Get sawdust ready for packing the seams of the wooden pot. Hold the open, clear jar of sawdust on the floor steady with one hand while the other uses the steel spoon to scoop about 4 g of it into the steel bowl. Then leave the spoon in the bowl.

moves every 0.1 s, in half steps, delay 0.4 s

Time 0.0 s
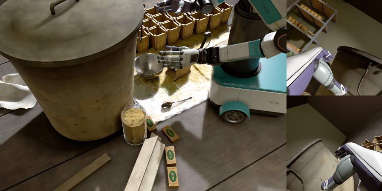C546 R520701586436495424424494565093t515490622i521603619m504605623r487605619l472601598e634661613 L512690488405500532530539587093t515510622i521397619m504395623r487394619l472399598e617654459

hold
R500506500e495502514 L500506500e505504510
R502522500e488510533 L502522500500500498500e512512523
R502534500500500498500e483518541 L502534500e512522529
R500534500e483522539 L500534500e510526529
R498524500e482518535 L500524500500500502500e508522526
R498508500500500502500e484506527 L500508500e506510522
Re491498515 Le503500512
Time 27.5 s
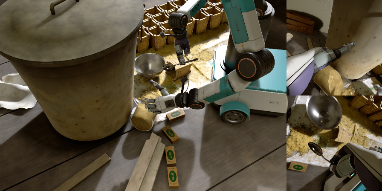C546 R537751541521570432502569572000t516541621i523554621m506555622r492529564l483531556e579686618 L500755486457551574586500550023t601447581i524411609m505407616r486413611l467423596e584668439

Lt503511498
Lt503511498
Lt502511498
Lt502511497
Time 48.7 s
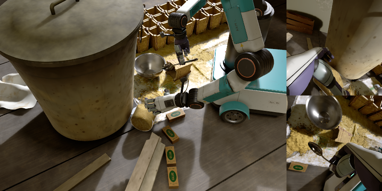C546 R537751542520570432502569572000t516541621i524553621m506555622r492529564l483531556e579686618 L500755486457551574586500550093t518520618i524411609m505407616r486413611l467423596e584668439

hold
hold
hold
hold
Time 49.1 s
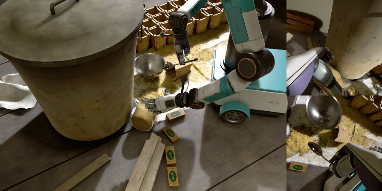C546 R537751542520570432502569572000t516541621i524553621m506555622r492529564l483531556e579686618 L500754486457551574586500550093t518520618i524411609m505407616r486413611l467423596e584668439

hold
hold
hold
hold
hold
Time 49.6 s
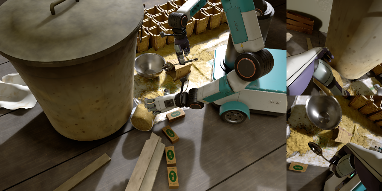C546 R537751542520570432502569572000t516541621i524553621m506555622r492529564l483531556e579686618 L500755486457551574587500550093t518520618i524411609m505407616r486413611l467423596e584668439

hold
hold
hold
L502498498
hold
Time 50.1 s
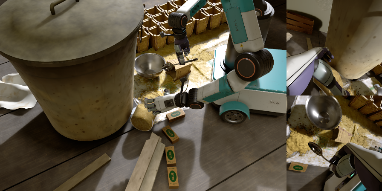C546 R537751542520570432502569572000t516541621i524553621m506555622r492529564l483531556e579686618 L500755486457551575587500550093t518520618i524411609m505407616r486413611l467423596e584668439

hold
hold
hold
hold
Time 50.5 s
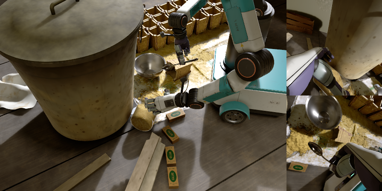C546 R537751542520570432502569572000t516541621i524553621m506555622r492529564l483531556e579686618 L500755486457551574587500550093t518520618i524411609m505407616r486413611l467423596e584668439

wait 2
R501518492496506498500
R501538480492512497500
R500558468486518497500
R499572460484522495500e507512463
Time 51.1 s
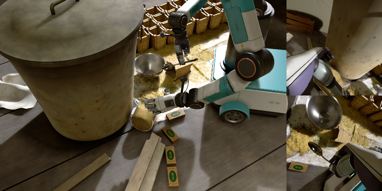C546 R537751542520570432502569572000t516541621i524553621m506555622r492529564l483531556e579686618 L500755486457551574586500550093t518520618i524411609m505407616r486413611l467423596e584668439

R501582458481524493500e503512456
R501584454482526495500e502512448
R501584456482526495500e498512442 L500500500
R497582460484524495500e490510443 L498500500
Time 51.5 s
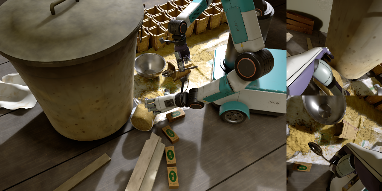C546 R537759537516565426509574567000t516541621i524553621m506555622r492529564l483531556e581687614 L500755486457551574587500550093t518520618i524411609m505407616r486413611l467423596e584668439

R492568474490518501500
R487552489496510506500 L498498502
R486542499501504510500
R484534503501500510500 L500500500
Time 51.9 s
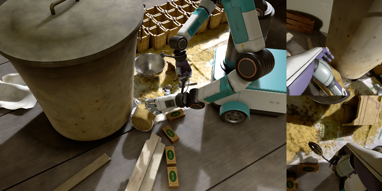C546 R537779526503552415526582551000t516541621i524553621m506555622r492529564l483531556e581690602 L501755486457551574587500550093t518520618i524411609m505407616r486413611l467423596e584668439

R478522506503500508500
R470512506
R468504506 L502498500
R466500506t502512495
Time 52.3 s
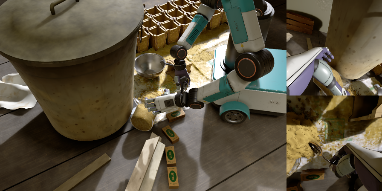C546 R534791523495549413525585546000t516541621i524553621m506555622r492529564l483531556e577691593 L500754486457551574587500550093t518520618i524411609m505407616r486413611l467423596e584668439

R466498506
R468496506500500502500
R474484504503500510500
R486474503503500516500
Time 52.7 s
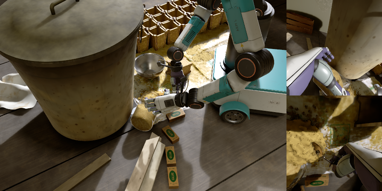C546 R527793525493550413523585547000t516541621i524553621m506555622r492529564l483531556e572691590 L500755486457551574587500550093t518520618i524411609m505407616r486413611l467423596e584668439

R500462500495502520500e541500541
R510454497488504523500
R518454497481506521500
R518458497479506520500
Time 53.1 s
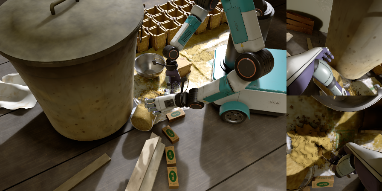C546 R521791526491550414519586548000t516541621i524553621m506555622r492529564l483531556e569690590 L500754486457551574586500550093t518520618i524411609m505407616r486413611l467423596e584668439

R512468499485504515500
R508478497491502509500
R504488498494502504500
R502496500
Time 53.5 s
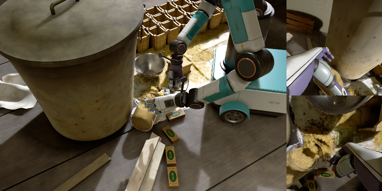C546 R523781525481540410507592539000t516541621i524553621m506555622r492529564l483531556e580690599 L500755486457551574587500550093t518520618i524411609m505407616r486413611l467423596e584668439

hold
hold
hold
R500500500
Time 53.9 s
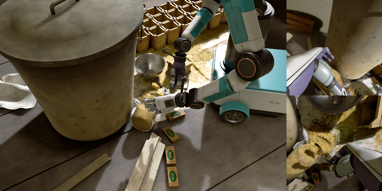C546 R524777525477533408502594533000t516541621i524553621m506555622r492529564l483531556e585689603 L500754486457551574587500550093t518520618i524411609m505407616r486413611l467423596e584668439

hold
hold
hold
R500498500
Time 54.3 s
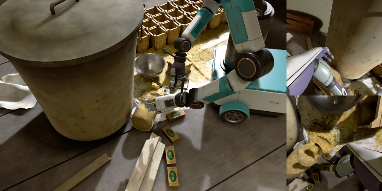C546 R524777525477532408502594533000t516541621i524553621m506555622r492529564l483531556e585689603 L500754486457551574587500550093t518520618i524411609m505407616r486413611l467423596e584668439

L500500500
L500500500
hold
hold
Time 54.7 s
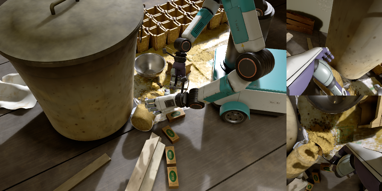C546 R524777525478532408502594533000t516541621i524553621m506555622r492529564l483531556e585689603 L500754486457551574586500550093t518520618i524411609m505407616r486413611l467423596e584668439

L500498500
hold
hold
hold
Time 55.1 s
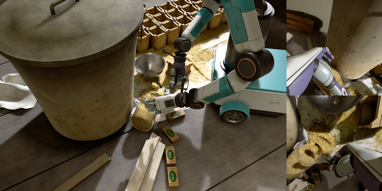C546 R524777525477532408502594533000t516541621i524553621m506555622r492529564l483531556e585689603 L500755486457551574587500550093t518520618i524411609m505407616r486413611l467423596e584668439

hold
hold
hold
hold
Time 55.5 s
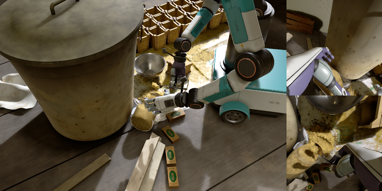C546 R524777525477532408502594533000t516541621i524553621m506555622r492529564l483531556e585689603 L500754486457551574587500550093t518520618i524411609m505407616r486413611l467423596e584668439

hold
hold
hold
hold
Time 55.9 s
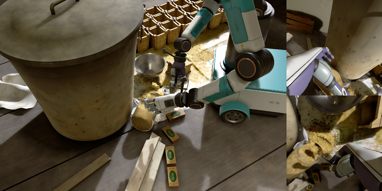C546 R524777525477532408502594533000t516541621i524553621m506555622r492529564l483531556e585689603 L500754486457551574587500550093t518520618i524411609m505407616r486413611l467423596e584668439

hold
hold
hold
hold
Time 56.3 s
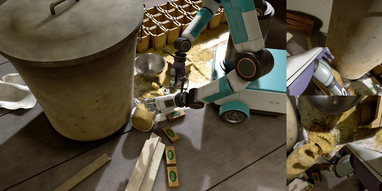C546 R524777525477532408502594533000t516541621i524553621m506555622r492529564l483531556e585689603 L500754486457551574587500550093t518520618i524411609m505407616r486413611l467423596e584668439

hold
hold
hold
hold
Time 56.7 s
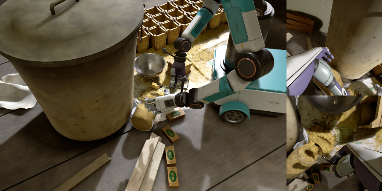C546 R524777525477532408502594533000t516541621i524553621m506555622r492529564l483531556e585689603 L500754486457551574587500550093t518520618i524411609m505407616r486413611l467423596e584668439

R500500500
hold
hold
L500500500
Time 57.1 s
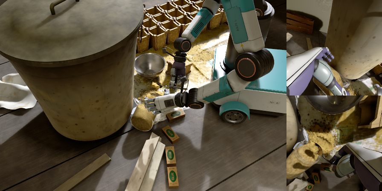C546 R524777525477532408502594533000t516541621i524553621m506555622r492529564l483531556e585689603 L500754486457551575587500550093t518520618i524411609m505407616r486413611l467423596e584668439

hold
hold
hold
hold
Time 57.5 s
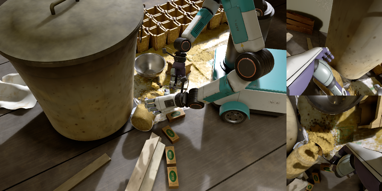C546 R524777525477532408502594533000t516541621i524553621m506555622r492529564l483531556e585689603 L500754486457551574587500550093t518520618i524411609m505407616r486413611l467423596e584668439

hold
hold
hold
hold
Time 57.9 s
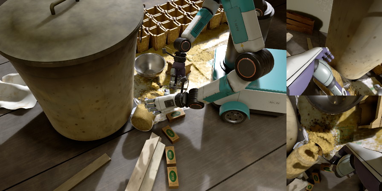C546 R524777525477532408502594533000t516541621i524553621m506555622r492529564l483531556e585689603 L500755486457551574586500550093t518520618i524411609m505407616r486413611l467423596e584668439

hold
hold
hold
hold
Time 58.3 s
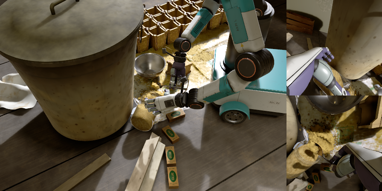C546 R524777525477532408502594533000t516541621i524553621m506555622r492529564l483531556e585689603 L500755486457551574586500550093t518520618i524411609m505407616r486413611l467423596e584668439

hold
hold
hold
hold
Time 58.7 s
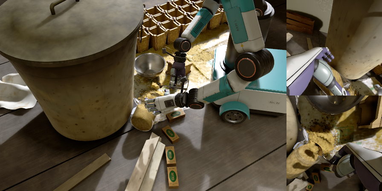C546 R524777525477532408502594533000t516541621i524553621m506555622r492529564l483531556e585689603 L500755486457551574586500550093t518520618i524411609m505407616r486413611l467423596e584668439

hold
L500498502
R500500500
hold
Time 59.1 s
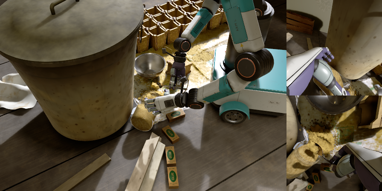C546 R524777525478532408502594533000t516541621i524553621m506555622r492529564l483531556e585689603 L500755486457551574586500550093t518520618i524411609m505407616r486413611l467423596e584668439

R500498500
hold
hold
hold
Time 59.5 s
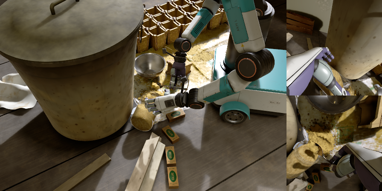C546 R524777525477532408502594533000t516541621i524553621m506555622r492529564l483531556e585689603 L500754486457551574587500550093t518520618i524411609m505407616r486413611l467423596e584668439

L502500498
hold
hold
hold
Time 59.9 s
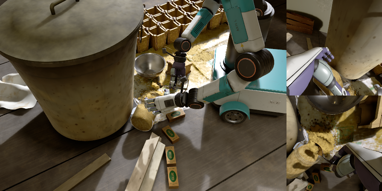C546 R524777525477532408502594533000t516541621i524553621m506555622r492529564l483531556e585689603 L500754486457551574587500550093t518520618i524411609m505407616r486413611l467423596e584668439

hold
hold
hold
hold
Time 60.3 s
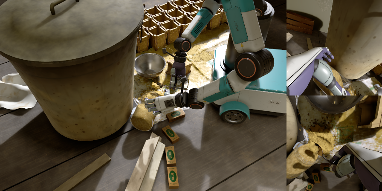C546 R524777525477532408502594533000t516541621i524553621m506555622r492529564l483531556e585689603 L500755486457551574587500550093t518520618i524411609m505407616r486413611l467423596e584668439

hold
R500500500
hold
hold
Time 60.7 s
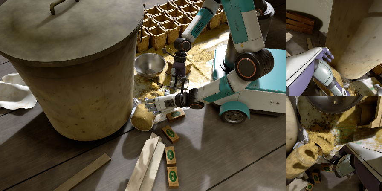C546 R524777525477532408502594533000t516541621i524553621m506555622r492529564l483531556e585689603 L500755486457551574587500550093t518520618i524411609m505407616r486413611l467423596e584668439

hold
hold
hold
hold
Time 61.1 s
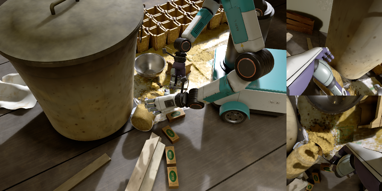C546 R524777525477532408502594533000t516541621i524553621m506555622r492529564l483531556e585689603 L500755486457551574587500550093t518520618i524411609m505407616r486413611l467423596e584668439

L500500500
hold
hold
L500498500
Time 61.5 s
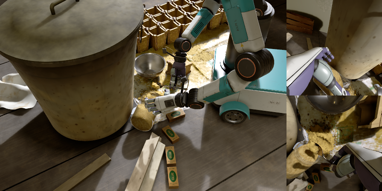C546 R524777525477532408502594533000t516541621i524553621m506555622r492529564l483531556e586689603 L500755486457551574587500550093t518520618i524411609m505407616r486413611l467423596e584668439

hold
hold
hold
hold
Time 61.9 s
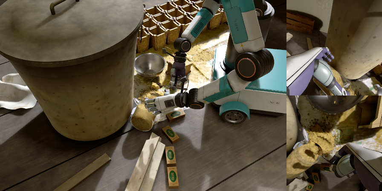C546 R524777525477532408502594533000t516541621i524553621m506555622r492529564l483531556e585689603 L500755486457551574586500550093t518520618i524411609m505407616r486413611l467423596e584668439

hold
hold
hold
hold
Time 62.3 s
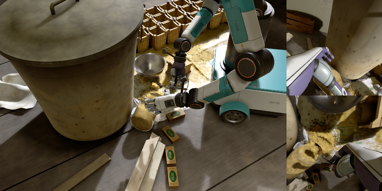C546 R524777525477532408502594533000t516541621i524553621m506555622r492529564l483531556e585689603 L500755486457551574586500550093t518520618i524411609m505407616r486413611l467423596e584668439

hold
hold
hold
hold
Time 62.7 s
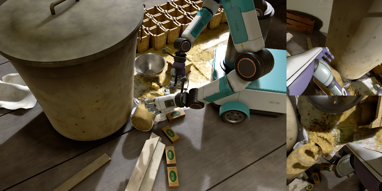C546 R524777525477532408502594533000t516541621i524553621m506555622r492529564l483531556e585689603 L500755486457551574586500550093t518520618i524411609m505407616r486413611l467423596e584668439

hold
hold
L500498500
hold
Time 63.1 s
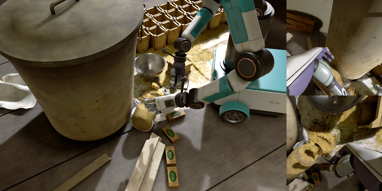C546 R524777525477532408502594533000t516541621i524553621m506555622r492529564l483531556e585689603 L500755486457551574586500550093t518520618i524411609m505407616r486413611l467423596e584668439

hold
L498500502
hold
hold
